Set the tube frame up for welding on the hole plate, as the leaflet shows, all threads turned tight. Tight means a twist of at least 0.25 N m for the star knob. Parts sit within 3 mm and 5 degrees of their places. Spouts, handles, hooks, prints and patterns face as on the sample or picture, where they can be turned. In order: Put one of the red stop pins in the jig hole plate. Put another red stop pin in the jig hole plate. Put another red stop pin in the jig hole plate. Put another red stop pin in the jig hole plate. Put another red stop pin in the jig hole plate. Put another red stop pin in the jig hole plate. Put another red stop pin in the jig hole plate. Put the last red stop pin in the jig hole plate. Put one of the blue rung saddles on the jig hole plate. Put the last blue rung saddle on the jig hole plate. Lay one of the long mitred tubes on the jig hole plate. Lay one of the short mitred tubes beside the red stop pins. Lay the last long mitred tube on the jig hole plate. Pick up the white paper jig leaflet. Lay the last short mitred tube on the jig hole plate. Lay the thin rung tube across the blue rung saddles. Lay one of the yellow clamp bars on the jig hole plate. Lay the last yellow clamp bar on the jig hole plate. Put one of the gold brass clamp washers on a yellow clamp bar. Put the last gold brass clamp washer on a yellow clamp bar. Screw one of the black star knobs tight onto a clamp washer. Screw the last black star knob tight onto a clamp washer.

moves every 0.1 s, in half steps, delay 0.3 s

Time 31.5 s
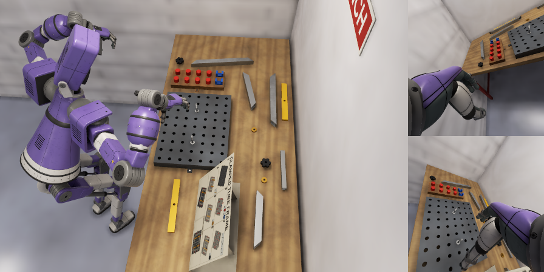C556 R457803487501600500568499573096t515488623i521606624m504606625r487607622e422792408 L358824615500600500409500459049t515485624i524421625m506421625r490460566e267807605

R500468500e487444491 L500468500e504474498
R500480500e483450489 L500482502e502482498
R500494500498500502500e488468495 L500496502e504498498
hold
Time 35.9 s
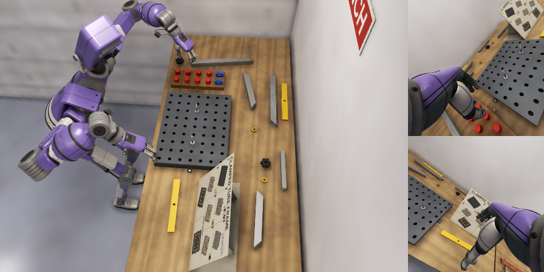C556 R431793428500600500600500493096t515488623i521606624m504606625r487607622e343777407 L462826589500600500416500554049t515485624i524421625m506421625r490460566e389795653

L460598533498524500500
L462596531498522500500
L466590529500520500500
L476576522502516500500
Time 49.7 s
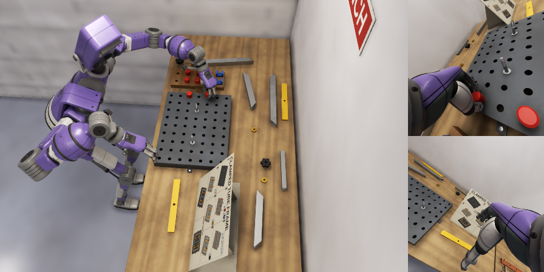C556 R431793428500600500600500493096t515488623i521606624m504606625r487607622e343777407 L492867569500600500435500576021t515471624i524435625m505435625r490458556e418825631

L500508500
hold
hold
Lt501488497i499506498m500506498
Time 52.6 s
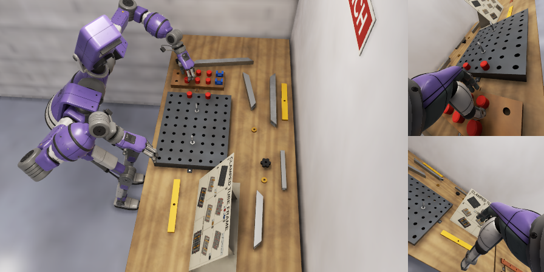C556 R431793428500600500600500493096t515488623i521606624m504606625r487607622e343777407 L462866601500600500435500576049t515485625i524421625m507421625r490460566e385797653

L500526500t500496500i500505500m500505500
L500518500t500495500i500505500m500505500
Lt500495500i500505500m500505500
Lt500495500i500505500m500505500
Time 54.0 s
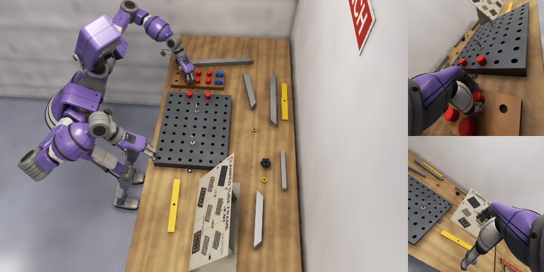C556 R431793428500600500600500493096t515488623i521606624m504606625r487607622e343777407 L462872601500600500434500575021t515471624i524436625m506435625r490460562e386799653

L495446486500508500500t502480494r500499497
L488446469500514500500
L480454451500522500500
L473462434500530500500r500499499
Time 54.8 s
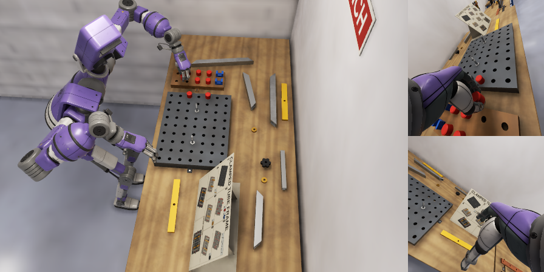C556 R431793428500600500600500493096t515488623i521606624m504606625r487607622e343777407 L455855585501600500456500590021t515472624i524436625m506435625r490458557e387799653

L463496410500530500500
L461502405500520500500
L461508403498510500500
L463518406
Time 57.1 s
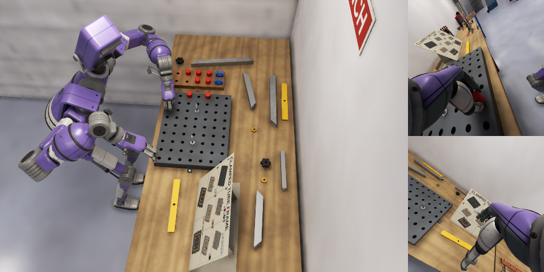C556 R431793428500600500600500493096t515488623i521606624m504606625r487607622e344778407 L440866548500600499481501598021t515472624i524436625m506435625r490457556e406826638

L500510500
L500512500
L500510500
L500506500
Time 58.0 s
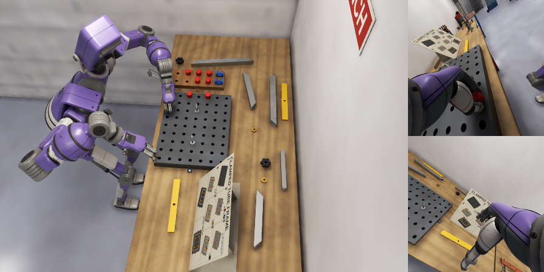C556 R431793428500600500600500493096t515488623i521606624m504606625r487607622e344778407 L440869547500600499481501598022t515472625i524436626m506435625r490457556e405828638

L500486500t500501500i500499500m500498500
L500472502t500502499i500498499m500498499
L502460506502498500500t500502500i500497500m500497500
L505450518502494500500t500508500i500491500m500492500r500501504
L510448533500488500500t500510500i500488500m500489500r500502506
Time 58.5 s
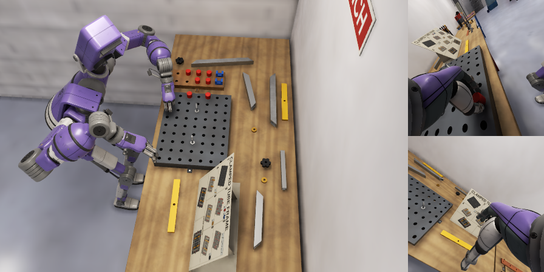C556 R431793428500600500600500493096t515488623i521606624m504606625r487607622e344778407 L440866548500600499481501598026t515474625i524434626m506433625r490457556e406827638

L518458555500480500500r500503507
L523470571500474500500r500501505
L528486586500470500500r500500504
L533500594500466500500
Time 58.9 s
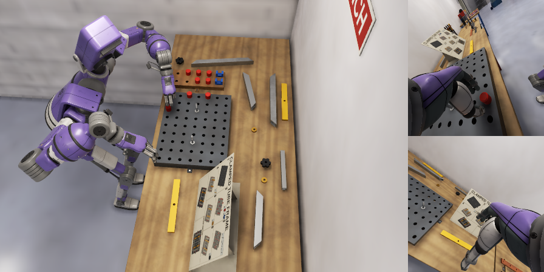C556 R431793428500600500600500493096t515488623i521606624m504606625r487607622e344778407 L442856554501600500473500596046t515483624i524422626m506422625r490459562e404819643

L535506600500464500500
L533508602500464502500
L534508606500466500500
L533510602502472500500
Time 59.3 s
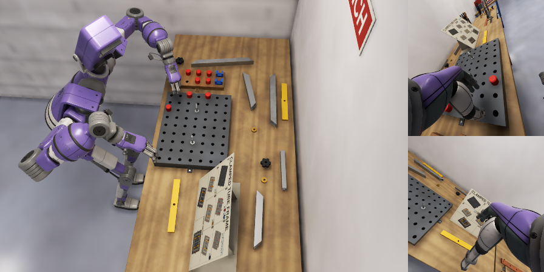C556 R431793428500600500600500493096t515488623i521606624m504606625r487607622e344778407 L448855573500600500451500587049t515485624i524421625m506421625r490459565e391804651

L536510604502482500500
L535512602
L533518598
L528524586
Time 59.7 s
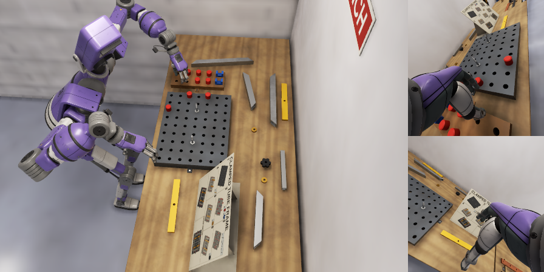C556 R431793428500600500600500493096t515488623i521606624m504606625r487607622e344778407 L455857594500600500435500576049t515485624i524421625m506421625r490459566e382790654

L521528569
L516530551
L508526529
L505520514
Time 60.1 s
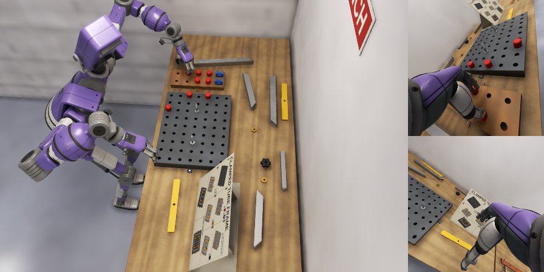C556 R431793428500600500600500493096t515488623i521606624m504606625r487607622e344778407 L462862613500600500435500576049t515485624i524421625m506421625r490459566e382789654

hold
hold
hold
L500508500t500497500i500503500m500502500
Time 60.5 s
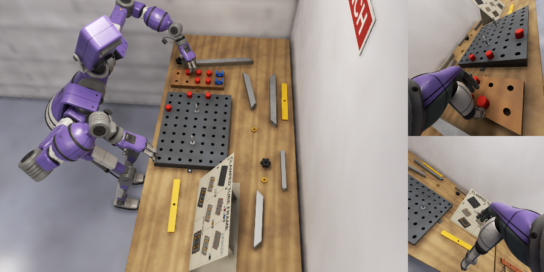C556 R431793428500600500600500493096t515488623i521606624m504606625r487607622e344778407 L463865616500600500435500576049t515485624i524421625m506421625r490459566e383792654

L500518500t500495500i500505500m500505500
L500526500t500495500i500505500
L500530500t500496500i500505500m500505500
L500526500t500496500i500505500m500505500
L500518500i500505500
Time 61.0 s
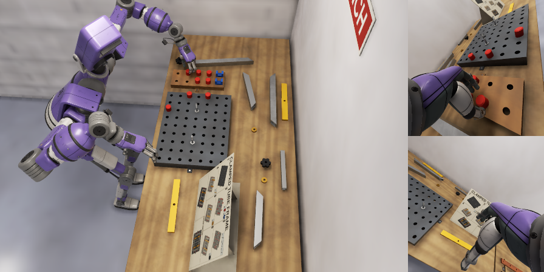C556 R431793428500600500600500493096t515488623i521606624m504606625r487607622e344778407 L463868616500600500435500576042t515482624i524424625m506424625r490459566e383793654

L500508500t500496500i500506500m500505500
Lt500496500i500506500m500504500
Lt500496500i500506500m500504500
Lt500496500i500506500m500505500
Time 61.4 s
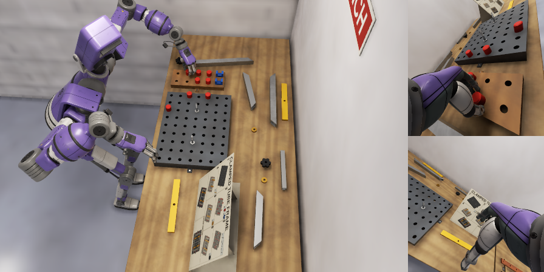C556 R431793428500600500600500493096t515488623i521606624m504606625r487607622e344778407 L463872616500600500435500576031t515477624i524431626m506430625r490459566e384795654

Lt500496500i499500500
Lt500497499i499503499m500501499
Lt500489497i499507498m500504498r500500499
Lt501486496i499509497m500506497r500500497
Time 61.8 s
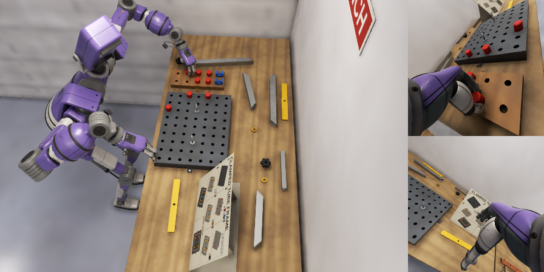C556 R431793428500600500600500493096t515488623i521606624m504606625r487607622e344778407 L463872616500600500435500576024t515474624i524435626m506434625r490459565e384795654

L500494502
L500484500t501487497i498509498m500507498r500500497
L500468500t501486497i498509498r500500497
L502454500t502484495i498510497m500508497
L512442493t502482495r500500497
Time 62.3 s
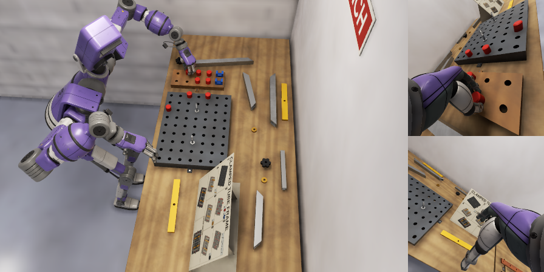C556 R431793428500600500600500493096t515488623i521606624m504606625r487607622e344778407 L463871616500600500435500576022t515473624i524436625m506435625r490459562e384795654

L523436482i498511497
L540434467t502480494m499508497r500499497
L555436454e541554491
L562446447i498511496e563564481
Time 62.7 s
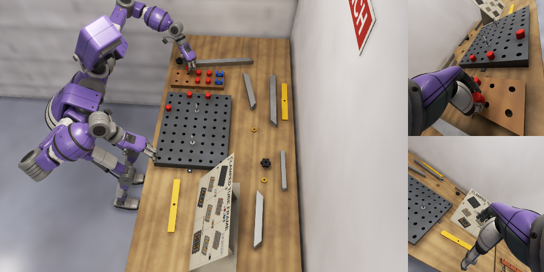C556 R431792428500600500600500493096t515488623i521606624m504606625r487607622e344778407 L465861614500600500435500576021t515473624i524437626m507435625r490459559e383792654

L564456443r500499499
L564478437
L567494429
L570504419
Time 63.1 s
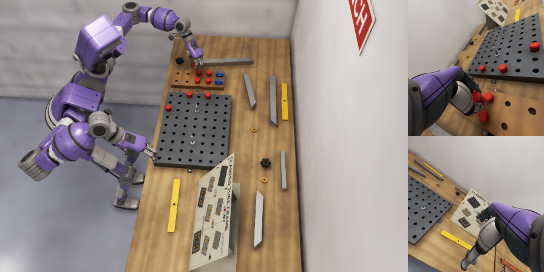C556 R431793428500600500600500493096t515488623i521606624m504606625r487607622e344777407 L478849603500600500435499576021t515472624i524437626m506435625r490458557e395804650

L572508413
L570508409
L565506403
L561506401
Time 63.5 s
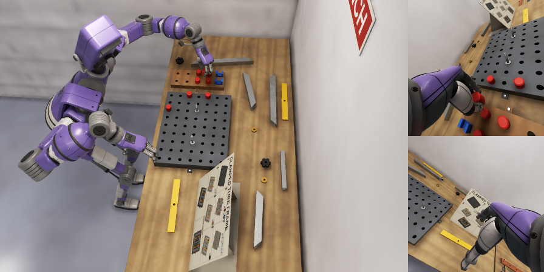C556 R431793428500600500600500493096t515488623i521606624m504606625r487607622e344777407 L493850586499600500435499576021t515472624i524437626m506435625r490458556e412815640

L557506402e567508427
L551510400e561504425
L547514398e554504420
L541522401e546508420
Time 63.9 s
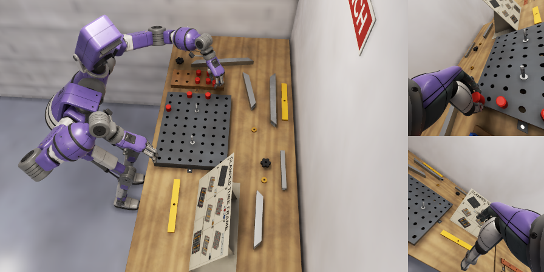C556 R431793428500600500600500493096t515488623i521606624m504606625r487607622e344777407 L504851569499600500435499576021t515472624i524437626m506435625r490458556e428819624

L536528409e537508425
L525536430e524512442
L516534451e513512457
L508532475e504512478
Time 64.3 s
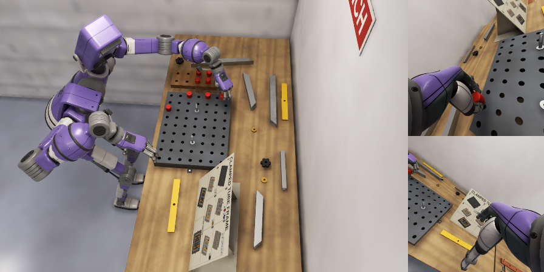C556 R431793428500600500600500493096t515488623i521606624m504606625r487607622e344777407 L513855549499600501435499576021t515472624i524437626m506435625r490458556e438820608

L503522490
L500514498
hold
hold
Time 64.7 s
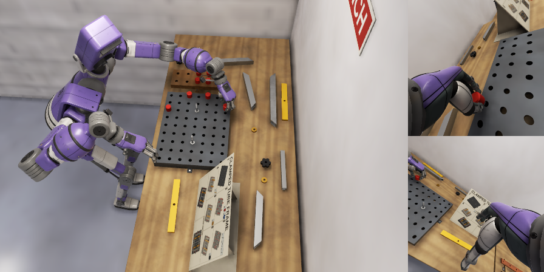C556 R431793428500600500600500493096t515488623i521606624m504606625r487607622e344778407 L515862542500600501435499576021t515472624i524437626m506435625r490458556e440822602

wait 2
L498502500
L496504500
L498508500
L500510500
L500512500
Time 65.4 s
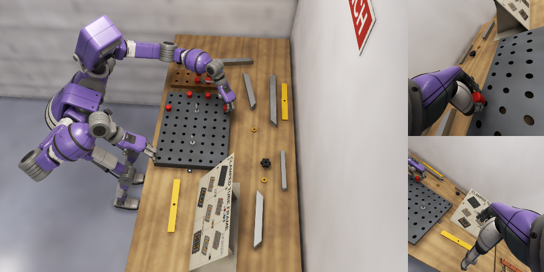C556 R431793428500600500600500493096t515488623i521606624m504606625r487607622e344778407 L515863542500600500435500576021t515472624i524437626m506435625r490458556e440823602

L500510500
L500512500
L500512500
L500510500
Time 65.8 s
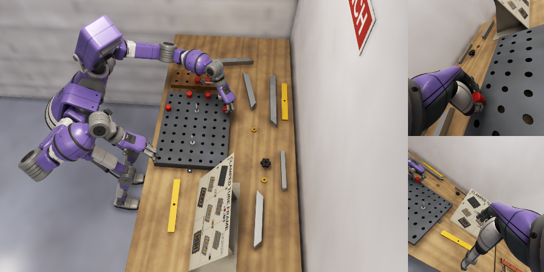C556 R431793428500600500600500493096t515488623i521606624m504606625r487607622e344778407 L515865542500600500435500576021t515472624i524437626m506435625r490458556e439824602

L500510500
L500512500
L500512500
L500508500t504481494r500499499
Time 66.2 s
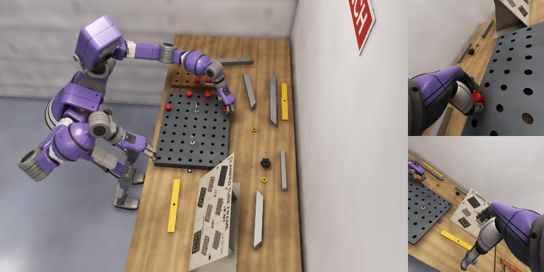C556 R431793428500600500600500493096t515488623i521606624m504606625r487607622e344778407 L515868542500600500435500576021t515472624i524437626m506435625r490458556e439825601

hold
hold
L500500500t503482495i498510497
L500498500t501492498i499505499m500503499
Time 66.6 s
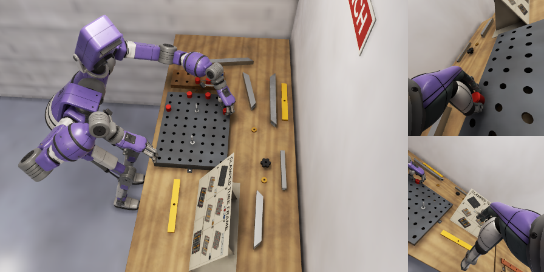C556 R431793428500600500600500493096t515488623i521606624m504606625r487607622e344777407 L515869542500600500435500576021t515472624i524437625m506435625r490457556e439826601

L500492500t499500500i500500499m500499500
L498484500t500501500i500499500
L498466502t500501500i500499500m500498500
L495454508t500502500i500498500m500498500
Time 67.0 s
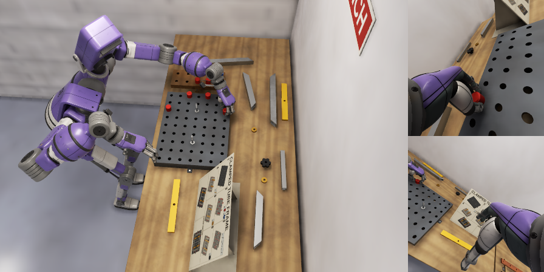C556 R431793428500600500600500493096t515488623i521606624m504606625r487607622e344778407 L515869542500600500435500576023t515473624i524436626m506435625r490457555e439826601

L486446523t500504500i500496500m500497500
L475448540t500509500i500489500m500491500r500502504
L460456563t500510500i500487500m500490500r500503506
L449470578t500507500i500491500r500502508
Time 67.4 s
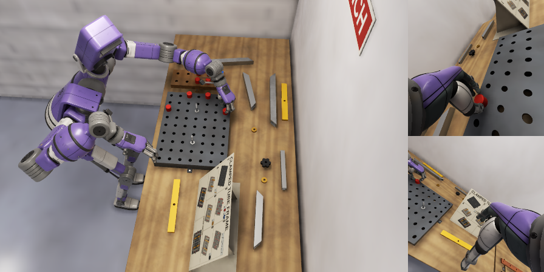C556 R431793428500600500600500493096t515488623i521606624m504606625r487607622e344778407 L513860543500600500435500576028t515476624i524434626m506432625r490457555e439823604

L440484593m501496500e444492590
L437492597r500500504e434488591
L435498599
L435502599
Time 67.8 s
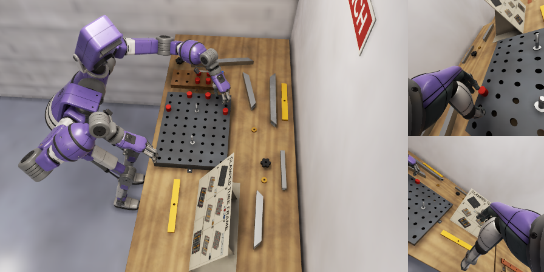C556 R431793428500600500600500493096t515488623i521606624m504606625r487607622e344777407 L504853559501600500435500576048t515485624i524422626m506422625r490459563e431821620

L435508599r500500501
L435516601
L440528593
L448538584
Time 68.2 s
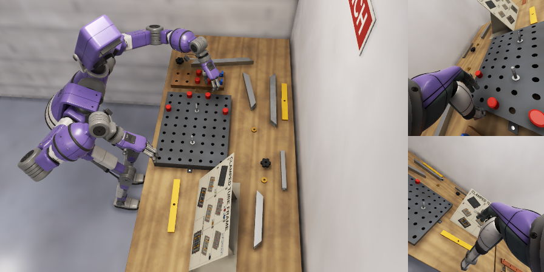C556 R431793428500600500600500493096t515488623i521606624m504606625r487607622e343777407 L490853579501600500435500576049t515485624i524422626m507421625r490459565e415818637

L457540565
L467540548
L482532529
L491524515
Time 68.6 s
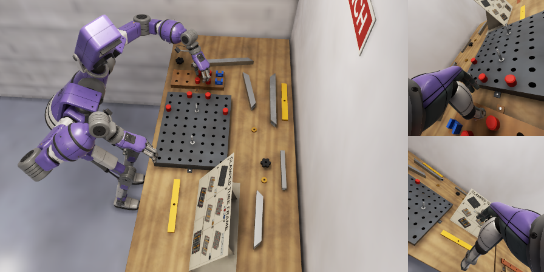C556 R431792428500600500600500493096t515488623i521606624m504606625r487607622e343777407 L479860596500600500435500576049t515485624i524422626m507421625r490459566e399812647

L498512504
hold
hold
L500500500
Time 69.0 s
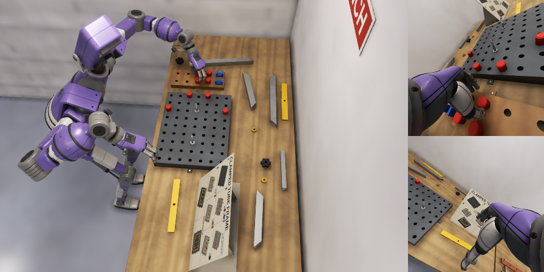C556 R431793428500600500600500493096t515488623i521606624m504606625r487607622e343777407 L477865600500600500435500576049t515485624i524422626m507421625r490459566e395811649

L500502500t500497500i500504500m500503500
L500508500498500500500t500495500i500506500m500505500
L500518500t500495500m500505500
L500526502t500496500i500506500m500505500
L500530500t500496500i500506500m500505500
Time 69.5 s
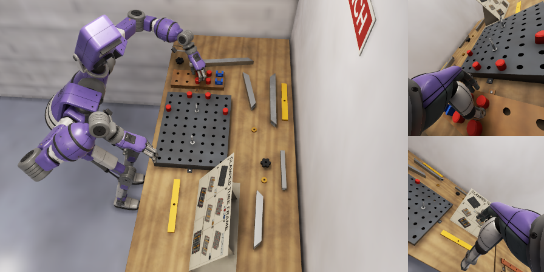C556 R431793428500600500600500493096t515488623i521606624m504606625r487607622e343777407 L477866600500600500435500576043t515483624i524425626m507424625r490459566e395811649

L500526500t500496500i500506500m500505500
L500520500t500496500i500506500m500505500
Lt500496500i500506500m500505500
Lt500496500i500502500m500505500
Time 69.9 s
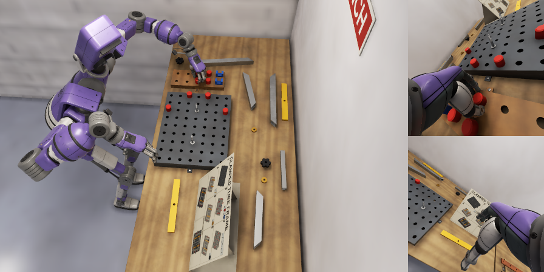C556 R431793428500600500600500493096t515488623i521606624m504606625r487607622e343777407 L477872600500600499435500576030t515477624i524433626m507431625r490459566e396813648

Lt500495500m500505500
Lt500499500i499503499m500501500
Lt500493498i499508498m500504498r500500499
Lt501486496i498511497m499507497r500500497
Lt501480494i498513496m499510496
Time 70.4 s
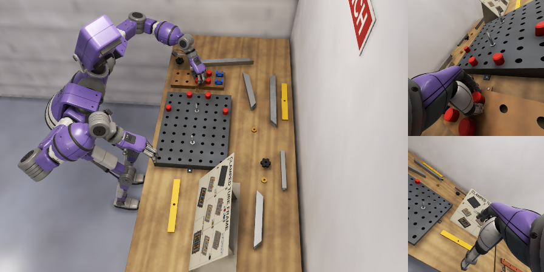C556 R431793428500600500600500493096t515488623i521606624m504606625r487607622e343777407 L477873600500600499435500576024t515474625i524435626m507435626r490459566e396813648

Lr500500497
L500492500t501487497i498510498m500507498r500500497
L500484500
L500466502t502486496i498510497m500507497r500500497
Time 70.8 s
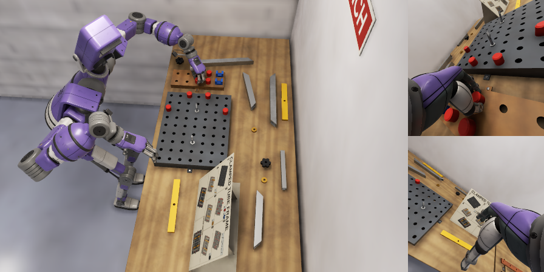C556 R431793428500600500600500493096t515488623i521606624m504606625r487607622e343777407 L477873600500600499435500576021t515472624i524437626m506436625r490459562e396813648

L498450498t502483495i498511496m500508496
L495438486t502481494i498512496m500509496r500499497
L488436469t502483495i498510497m500507497
L480432445t501485496i498509497m500506498r500499498
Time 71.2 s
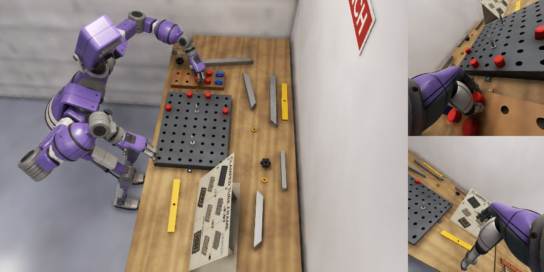C556 R431793428500600500600500493096t515488623i521606624m504606625r487607622e343777407 L476865600500600499435500576021t515473624i524438626m506437625r490459559e395811649

L471432426t502483495i498510497m500507497r500499498e512486499
L468436412t502481494i498511496m500508497
L463444406t502480494r500499499
L463460402
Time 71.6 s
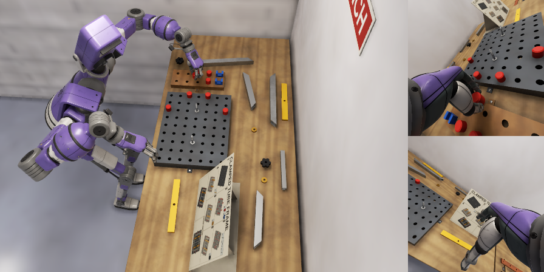C556 R431793428500600500600500493096t515488623i521606624m504606625r487607622e343777407 L472852588500600500435500576021t515473624i524437626m506436625r490458556e396808649

L463478402
L461496401
L458508395
L456512391
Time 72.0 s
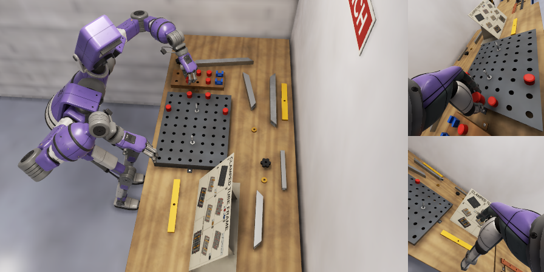C556 R431793428500600500600500493096t515488623i521606624m504606625r487607622e344777407 L465845571500600500435500576021t515473624i524437626m506436625r490457556e404812645

L456512389
L456512389e568546421
L458512389e568542411
L456512389
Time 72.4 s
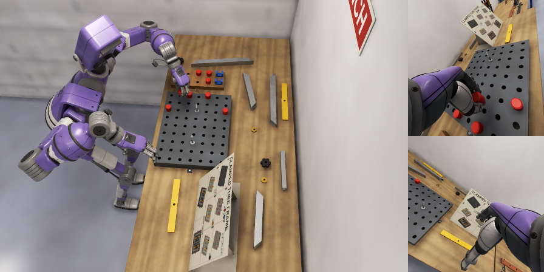C556 R431793428500600500600500493096t515488623i521606624m504606625r487607622e344777407 L455847546500600500435500576021t515473624i524437626m506436625r490457556e416822634

L456512391
L456514391
L458518391
L458524395
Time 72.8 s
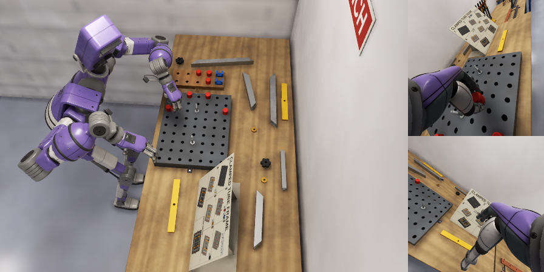C556 R431793428500600500600500493096t515488623i521606624m504606625r487607622e344777407 L446850523500600500435500576021t515473624i524437626m506436625r490457556e429831614

L463530406
L471536428
L478540449
L488534473e495512482
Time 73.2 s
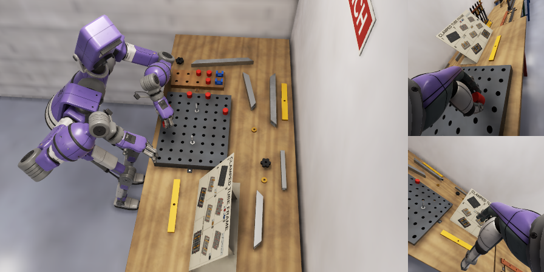C556 R431793428500600500600500493096t515488623i521606624m504606625r487607622e344777407 L439856503500600500435500576021t515473624i524437626m506436625r490457556e434838592

L495524488
L500512500
hold
hold
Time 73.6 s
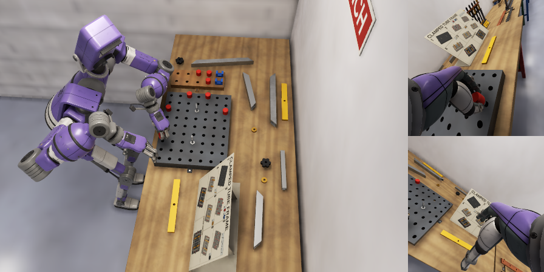C556 R431793428500600500600500493096t515488623i521606624m504606625r487607622e344777407 L436862497500600500435500576021t515473624i524437626m506436625r490457556e433841586

hold
L500500500
L500502498
L500504498
L500508500
L500510500
